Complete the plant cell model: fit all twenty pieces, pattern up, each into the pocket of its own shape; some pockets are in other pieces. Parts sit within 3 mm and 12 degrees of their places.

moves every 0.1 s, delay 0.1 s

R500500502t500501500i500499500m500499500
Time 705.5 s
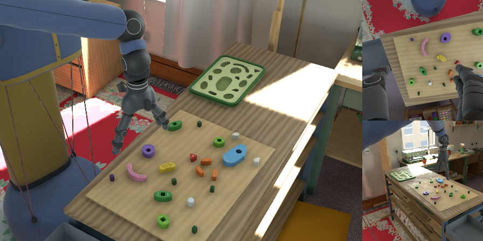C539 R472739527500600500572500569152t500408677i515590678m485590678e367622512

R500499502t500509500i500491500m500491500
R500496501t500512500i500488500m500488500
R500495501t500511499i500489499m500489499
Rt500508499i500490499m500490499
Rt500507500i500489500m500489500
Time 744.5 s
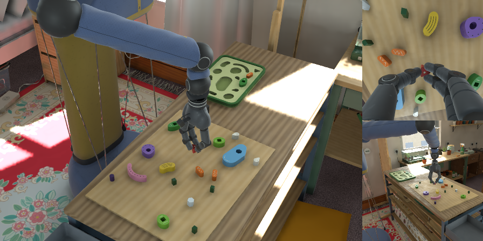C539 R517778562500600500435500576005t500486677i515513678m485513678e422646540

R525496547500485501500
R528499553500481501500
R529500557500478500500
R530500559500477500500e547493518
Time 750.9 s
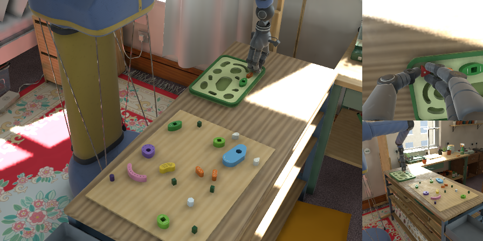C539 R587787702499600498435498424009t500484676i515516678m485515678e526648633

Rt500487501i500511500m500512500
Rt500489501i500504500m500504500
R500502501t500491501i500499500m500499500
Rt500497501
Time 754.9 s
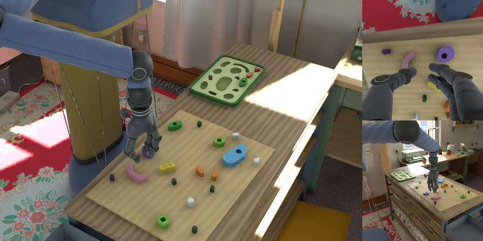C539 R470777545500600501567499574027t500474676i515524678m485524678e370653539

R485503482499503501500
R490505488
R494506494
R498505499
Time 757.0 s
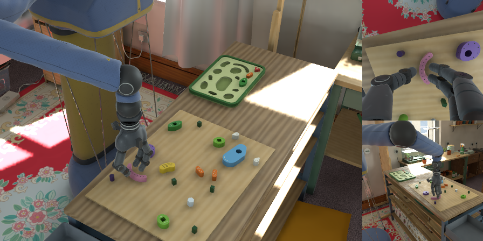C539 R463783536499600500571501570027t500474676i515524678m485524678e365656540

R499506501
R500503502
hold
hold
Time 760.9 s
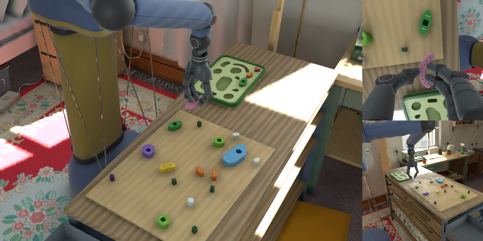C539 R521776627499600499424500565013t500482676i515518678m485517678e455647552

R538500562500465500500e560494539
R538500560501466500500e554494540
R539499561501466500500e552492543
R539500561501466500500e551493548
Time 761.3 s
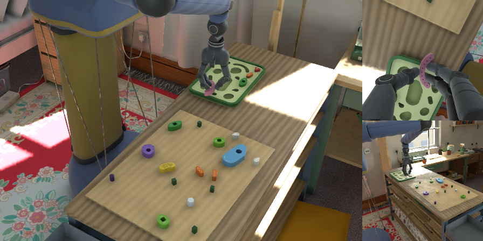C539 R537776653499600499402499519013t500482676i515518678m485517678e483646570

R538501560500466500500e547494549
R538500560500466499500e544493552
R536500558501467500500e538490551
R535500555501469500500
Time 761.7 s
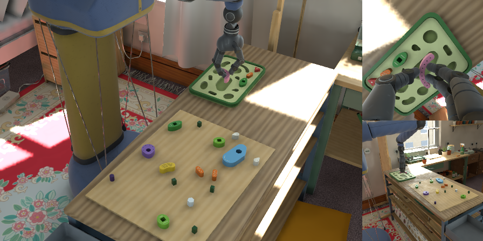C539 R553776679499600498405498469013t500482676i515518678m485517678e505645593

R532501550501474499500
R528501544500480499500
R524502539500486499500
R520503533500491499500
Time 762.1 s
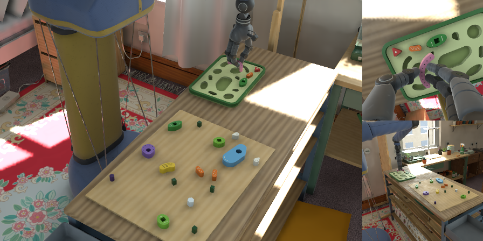C539 R566776699499600498422498438013t500482676i515518678m485517678e518643615

R517505527501495499500
R513507521501497499500
R507510512
R502510505500500500500
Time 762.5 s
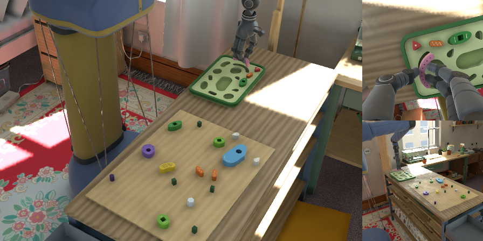C539 R572779710499600499427498432013t500482676i515518678m485517678e524645626

R500507501
hold
R499501500500500499500
R499501500
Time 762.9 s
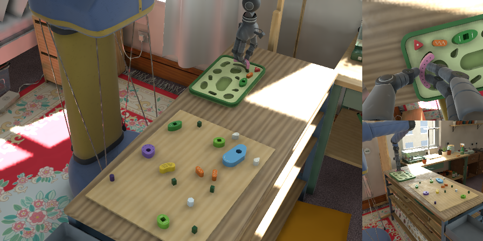C539 R573781711499600499427498432013t500482676i515518678m485517678e525648628

hold
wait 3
Rt500507498m500492497
R498501500
hold
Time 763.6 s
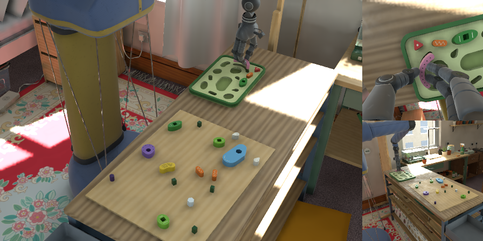C539 R573781710499600499427499432013t500482676i515518678m485517678e524648628

hold
hold
R500502500
R499504500
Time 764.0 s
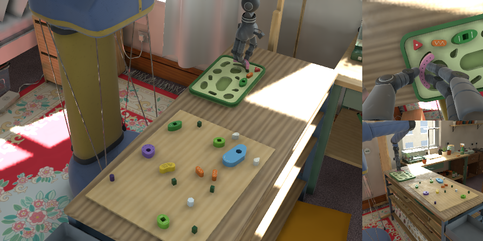C539 R572781710499600499427499432013t500482677i515518678m485516678e524648628

R499505500500500501500
R499506500
R499507500
R499506500e500496501
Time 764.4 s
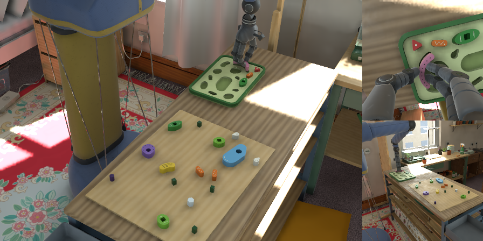C539 R572783710498600499427498432013t500482677i515518678m485516678e525649628

R499506501
R499506501
R499507500
R499507499
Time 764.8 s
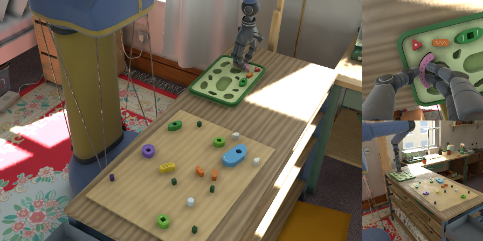C539 R572786710498600499427498432013t500481677i515517677m485516678e525650629

R499506500
hold
R499500500
hold
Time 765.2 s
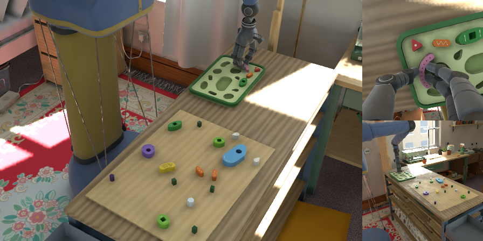C539 R572787710499600499427498432013t500481677i515517677m485516678e525651629

Rt500509497i500496499m500494498
hold
hold
hold
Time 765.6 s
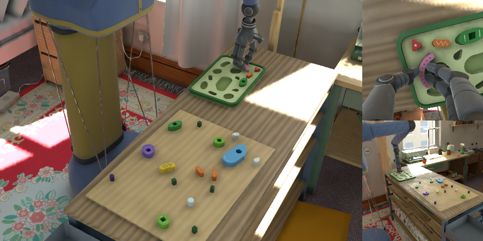C539 R572787710498600499427498432013t500482677i515517678m485516678e525651629

Rt500504498i500497499m500497498
Rt500499500i500499500m500499500
Rt500498500i500501500m500501500
Rt500497500i500503500m500503500
Rt500497500i500505500m500504500
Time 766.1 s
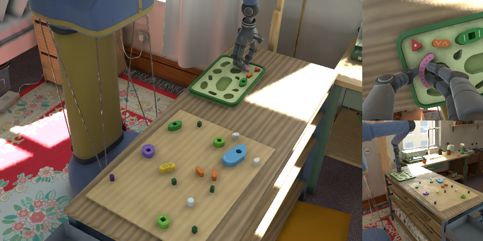C539 R572787710498600499427498432015t500480677i515518678m485517678e525651629

Rt500496500i500505500m500506500
Ri500503500
hold
Rm500501500
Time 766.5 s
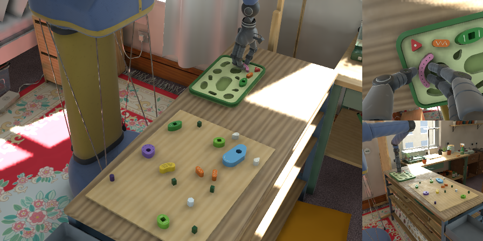C539 R572787710498600499427498432024t500476677i515523678m485523678e525651629

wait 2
R499500501
R499495501
R499487500
R498482493
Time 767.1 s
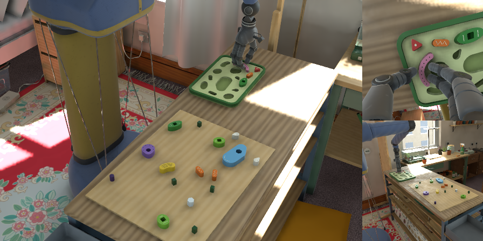C539 R572785710498600499427498432026t500475677i515523678m485524678e525650629

R495481483
R491485470500502500500
R489490459500504500500
R487496449500506501500
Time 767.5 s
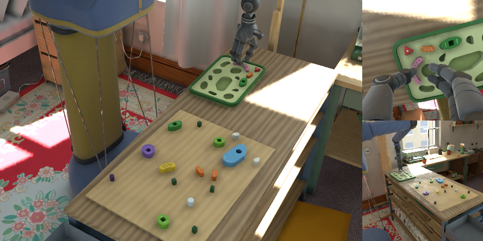C539 R570778700499600499425498434026t500475677i515523678m485524678e521644621

R485499441500509501500
R483500436500511500500e467492449
R482500434500511500500e465490452
R482500431499511500500
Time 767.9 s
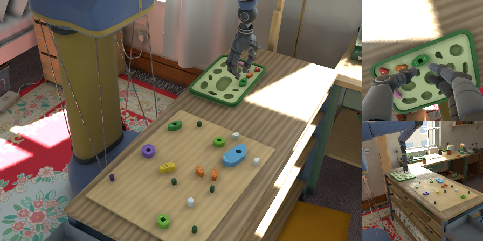C539 R564777675499600499417498444026t500475677i515523678m485524678e510642601

R482501432499511500500
R483500433500511500500
R483500433500512500500e457494459
R483500433499512500500e458492464
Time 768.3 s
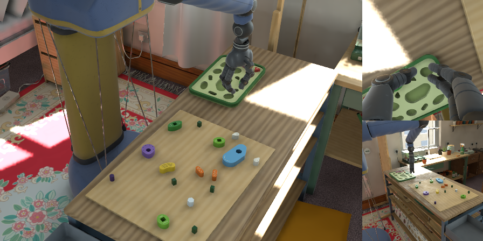C539 R557777645499600500409499459026t500475677i515523678m485524678e493641580

R483500434499511500500e458493467
R483501432499511500500e456495468
R483501433500511500500e458496472
R483500432500511500500
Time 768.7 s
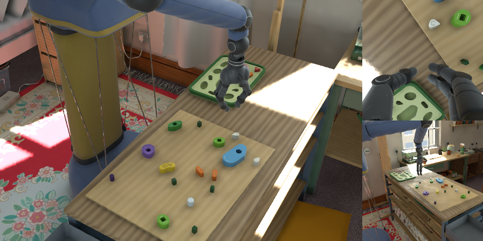C539 R551777615499600499403499475026t500475677i515523678m485524678e475640565

R482499431499512500500
R482500433499512500500
R483499433499511500500e464497483
R484499435499511500500e467496486
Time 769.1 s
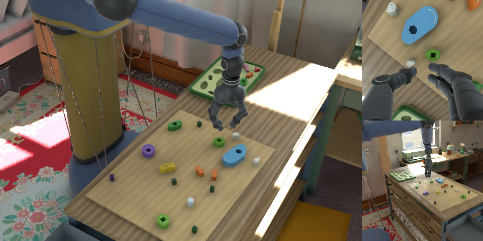C539 R544777586499600500400499492026t500475677i515523678m485524678e457640553

R484499436499511500500e468498487
R485500442499510500500e472500489
R486500447499508500500e478499492
R487501454499507500500e483500494
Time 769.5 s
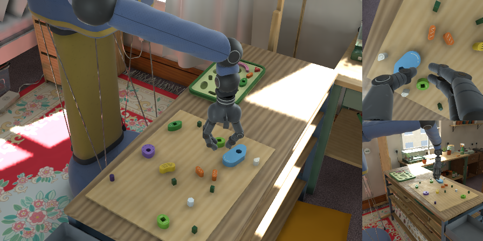C539 R538776558499600500400499507026t500475677i515523678m485524678e444641548

R489501461499505500500e486501495
R491501467e491500497
R493502473499501500500e492503497
R495504481e491509496
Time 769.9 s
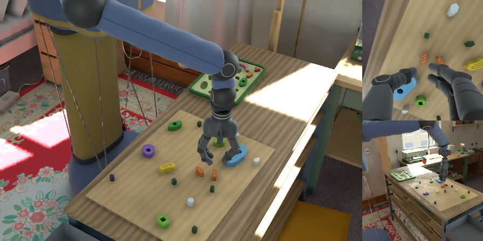C539 R534777542499600500401499513026t500475677i515523678m485524678e437642545

R496506488e493514496
R499505495
R500504499
hold
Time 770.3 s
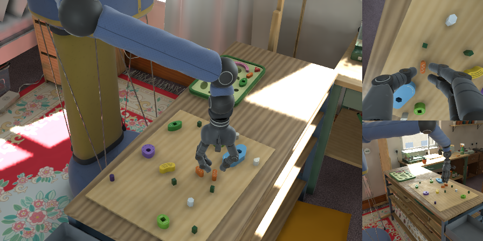C539 R533779537499600500401499514026t500475677i515523678m485524678e435646544

hold
hold
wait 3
R500500502
R500499503
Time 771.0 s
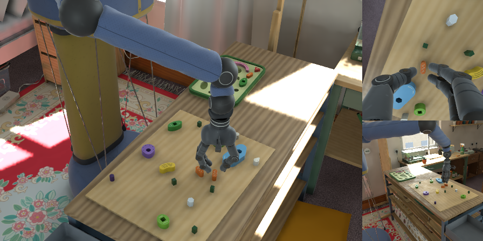C539 R533779537499600499401499514026t500475677i515523678m485524678e435647544

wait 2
R500500501
hold
R500503501500501500500
R499509502
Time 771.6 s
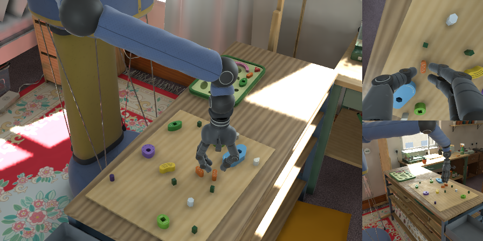C539 R533779537499600499401499514026t500475677i515523678m485524678e435647544

R499513502501500499500
R499515502
R499513501
R499509502
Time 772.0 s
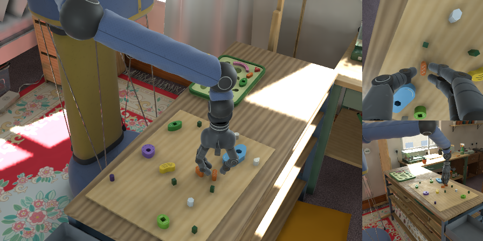C539 R533784537500600501401500514026t500475677i515523678m485524678e435650543

R500505502
hold
hold
hold
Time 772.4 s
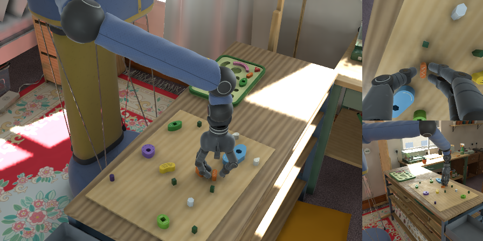C539 R533787537500600500401500514026t500475677i515523678m485524678e436651543

Rt500506500i500495500m500494500
hold
Rt500506500m500494500
Rt500506500i500495500m500494500
Rt500506500i500495500m500494500
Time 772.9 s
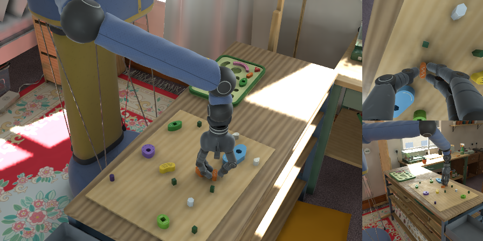C539 R533787537500600500401500514015t500481677i515518678m485518678e436651543

Rt500501500i500499500m500499500
Rt500504498i500498499m500497498
Rt500507496i500496498m500494497
Rt500510495i500493497m500492496
Rt500509496m500493497
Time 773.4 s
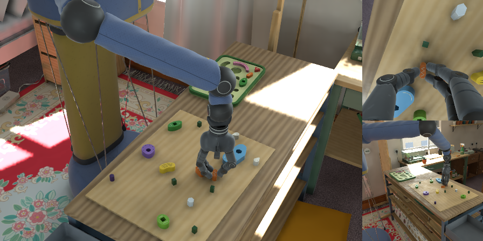C539 R533787537500600500401500514012t500483677i515517678m485516678e436651543

Rm500492498
hold
hold
R500492501
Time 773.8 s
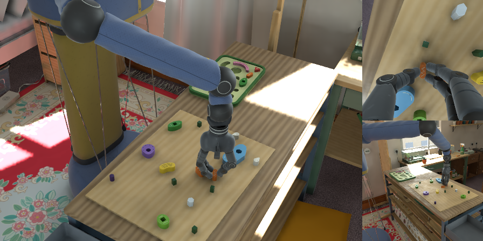C539 R533787537500600500401500514011t500483676i515517678m485516678e436651543

R500484502
R500479510
R500479520500498500500
R501483533500494501500
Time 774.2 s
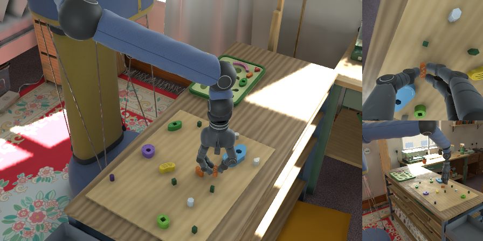C539 R533781539500600500401500514011t500483676i515517678m485516679e434648543

R503489543500491501500e507485504
R504495554500487500500
R503499561500484500500
R503500566500482501500
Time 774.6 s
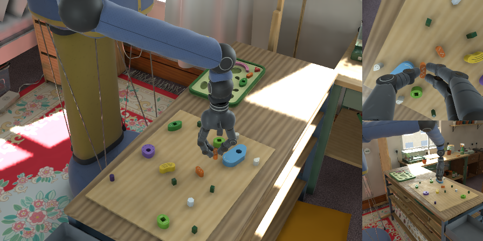C539 R533776555500600500400500501011t500483676i515517678m485516679e436644544

R503500567500482501500
R504500569501482501500e525493510
R503501568501482500500e527491512
R503501569501481500500
